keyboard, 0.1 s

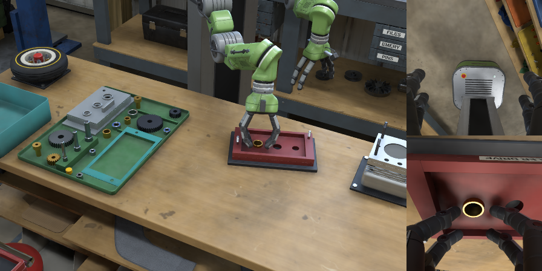R 180 937 1235, -3 93 -35, 100 1 -6, 38, tips 18 -25 147, 18 29 147, -18 24 147, -18 -24 147. L 407 952 1632, 0 100 0, -84 0 -54, 126, tips 18 74 147, 18 -74 147, -18 -74 147, -18 74 147. Base. Camera 984, 1 60 80, 100 -2 0

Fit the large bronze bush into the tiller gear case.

R> a1 r8
